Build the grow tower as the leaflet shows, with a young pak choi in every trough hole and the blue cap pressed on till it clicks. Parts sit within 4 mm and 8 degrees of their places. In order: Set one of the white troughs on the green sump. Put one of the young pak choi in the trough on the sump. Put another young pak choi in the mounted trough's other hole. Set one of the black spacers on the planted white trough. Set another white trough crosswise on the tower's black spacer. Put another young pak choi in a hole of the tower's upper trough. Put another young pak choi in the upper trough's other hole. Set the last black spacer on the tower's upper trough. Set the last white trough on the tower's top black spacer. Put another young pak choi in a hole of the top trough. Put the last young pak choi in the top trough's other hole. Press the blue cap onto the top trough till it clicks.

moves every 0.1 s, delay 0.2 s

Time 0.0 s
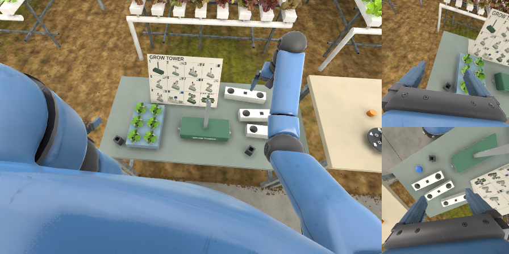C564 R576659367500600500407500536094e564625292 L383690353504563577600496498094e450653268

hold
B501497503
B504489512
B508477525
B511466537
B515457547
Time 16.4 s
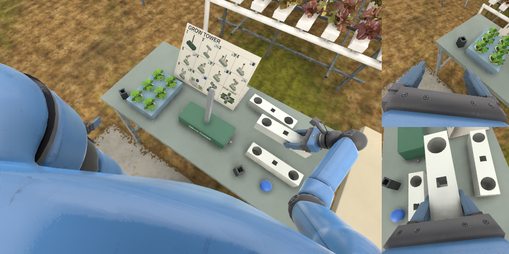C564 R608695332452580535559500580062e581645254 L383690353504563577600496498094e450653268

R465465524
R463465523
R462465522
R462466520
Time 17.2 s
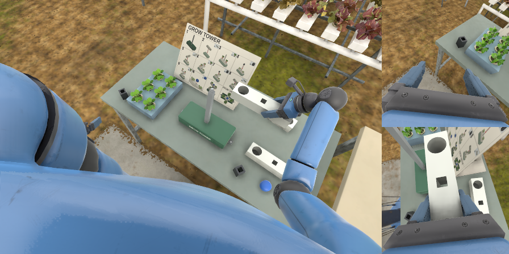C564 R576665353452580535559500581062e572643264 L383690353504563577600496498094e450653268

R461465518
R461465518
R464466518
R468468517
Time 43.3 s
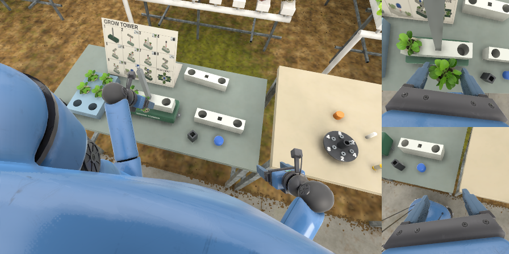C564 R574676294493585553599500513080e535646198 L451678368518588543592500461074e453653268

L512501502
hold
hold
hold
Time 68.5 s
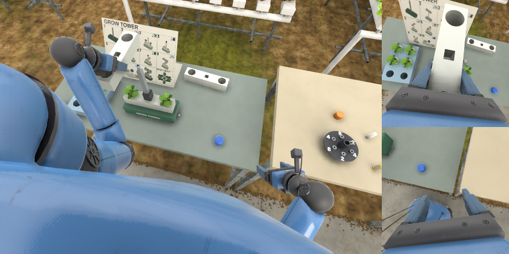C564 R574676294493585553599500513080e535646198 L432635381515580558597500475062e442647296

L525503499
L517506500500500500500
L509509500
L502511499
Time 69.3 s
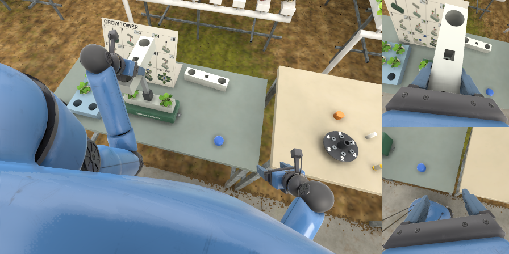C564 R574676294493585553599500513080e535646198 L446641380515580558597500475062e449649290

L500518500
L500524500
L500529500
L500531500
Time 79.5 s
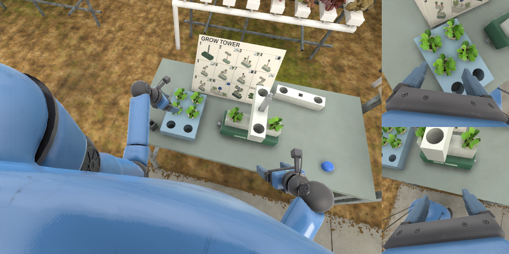C564 R574676294493585553599500513080e535646198 L478697378542586529557500418085e454652280

L507522504
L506519504
L504514503
L503510502
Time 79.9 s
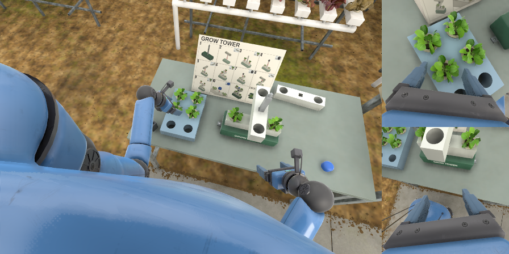C564 R574676294493585553599500513080e535646198 L481706379542586529557500418085e454651282

L502505501
hold
hold
L499500500500500501497
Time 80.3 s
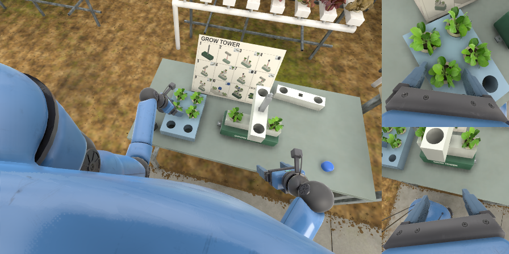C564 R574676294493585553599500513080e535646198 L482710380542586529557500418085e454651284

L499500500500500501496
hold
hold
hold
L500500500500500500497
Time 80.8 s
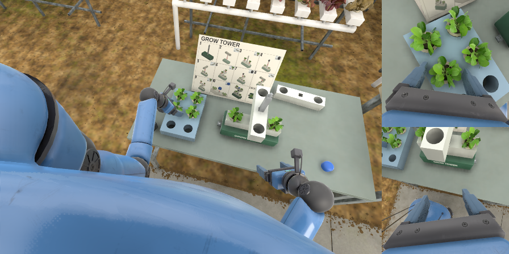C564 R574676294493585553599500513080e535646198 L482710380542586529557500418085e454651284

hold
L500500500500500500497
hold
L500499500500500500497
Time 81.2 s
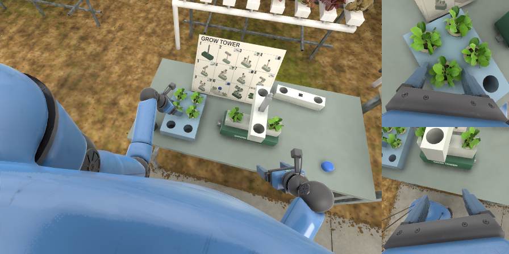C564 R574676294493585553599500513080e535646198 L482710380542586529557500418078e454651284

hold
hold
hold
hold
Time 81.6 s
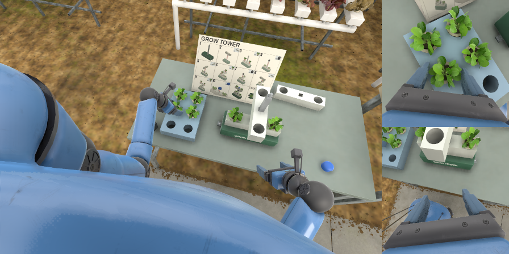C564 R574676294493585553599500513080e535646198 L482710380542586529557500418074e454651284

L500491499
L500481499
L500474500
L501469499
L506463493500502499500
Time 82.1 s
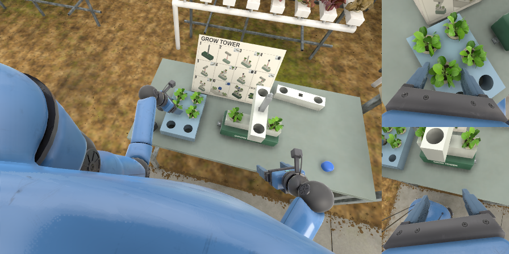C564 R574676294493585553599500513080e535646198 L482705380542586529557500418074e454651283

L513460486500505499500
L522462480500508500500
L530466475500510500500
L537471473500511500500
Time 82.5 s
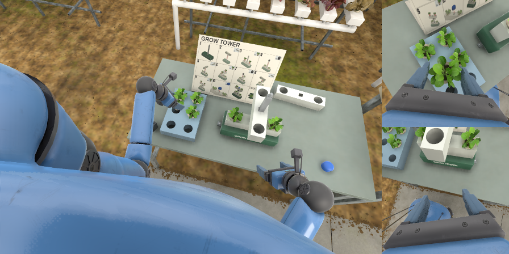C564 R574676294493585553599500513080e535646198 L486688376544586528553500415074e455651281

L540475473500512500500
L542478473500512500500
L543480473499511500500
L544482474499511499500
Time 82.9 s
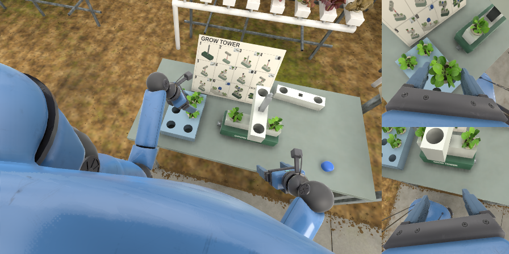C564 R574676294493585553599500513080e535646198 L502676364547586520538501408074e456652279

L545482475500511499500
L546482475500511499500
L546483476500511499500
L546483477500511500500
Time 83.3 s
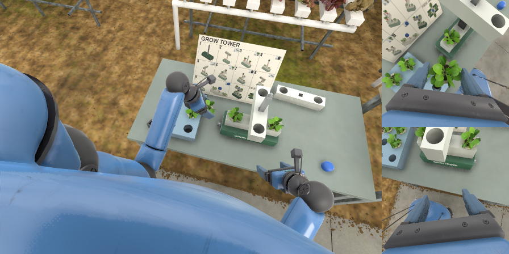C564 R574676294493585553599500513080e535646198 L521668353550586513523501403074e460652280

L545482477499510500500
L542481479499509499500
L538481481500507499500
L529484485500505499500
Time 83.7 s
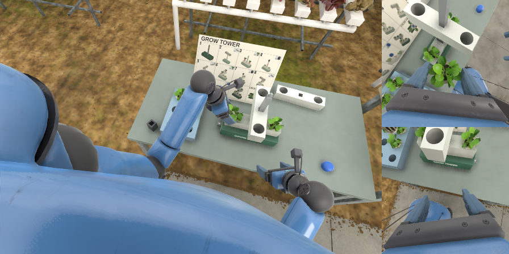C564 R574676294493585553599500513080e535646198 L541660342551586504508500400074e467650284

L518489491500504499500
L508495496
L502498499
hold
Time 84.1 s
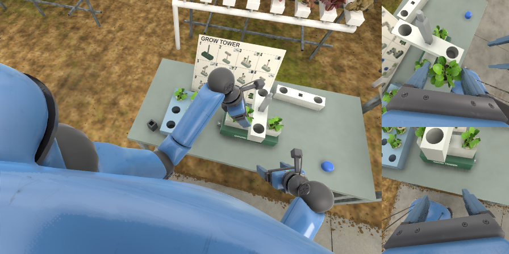C564 R574676294493585553599500513080e535646198 L552654337552586501500501400074e474648288

hold
hold
hold
hold
L507500498
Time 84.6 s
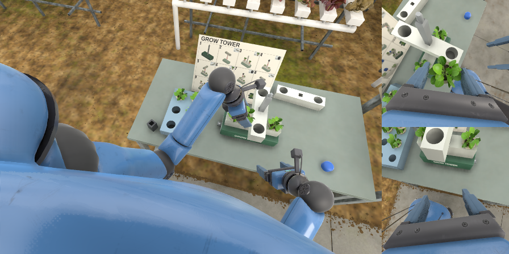C564 R574676294493585553599500513080e535646198 L552654337552585501500501400074e475647288

L515501496
L523501494500500501500
L527502492
L529503492
L527504493
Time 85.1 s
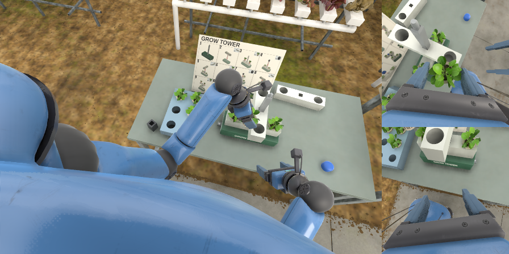C564 R574676294493585553599500513080e535646198 L558655335552586500500500400074e478646289

L518508495500500500500
L509512497
L503514499
L501515499
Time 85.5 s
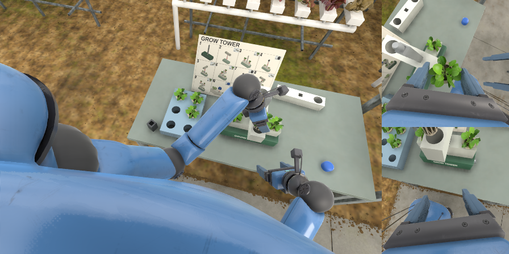C564 R574676294493585553599500513080e535646198 L569657332551586500500500400074e483645289

L500516499
L500517500
L500514500
L500511500500500500511
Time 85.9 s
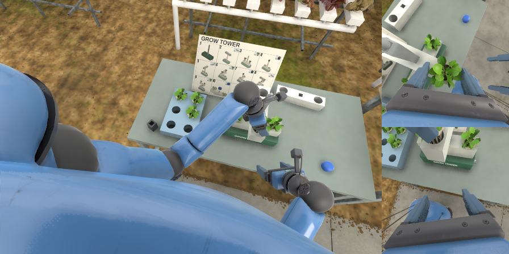C564 R574676294493585553599500513080e535646198 L570664332551586500500500400074e482646287

L499506500
hold
L500499500
hold
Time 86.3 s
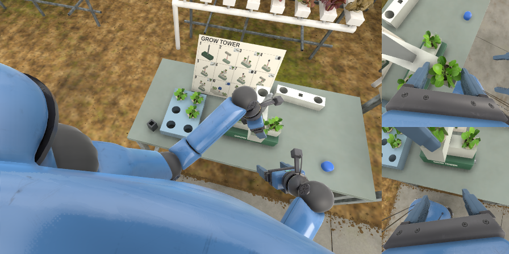C564 R574676294493585553599500513080e535646198 L570669332551586500500500400080e480646286

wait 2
L497492500
L494483500
L490477500
L487475501500499500500
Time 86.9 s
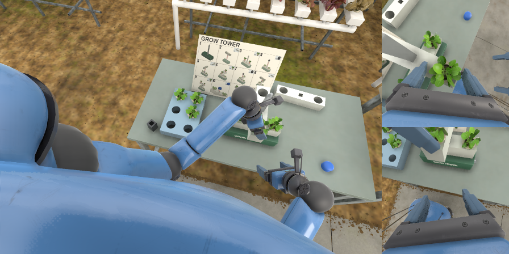C564 R574676294493585553599500513080e535646198 L570668332551586500500500400085e480646286

L479481506500497500500
L470490511499496500500
L462501517499494500500
L457508523500493500500
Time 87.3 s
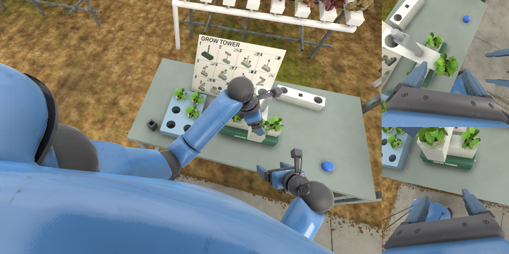C564 R574676294493585553599500513080e535646198 L563658333551586502502501400085e479646287

L457513526500493500500
L460516528500492500500
L461518530501492500500
L462518531501493499500
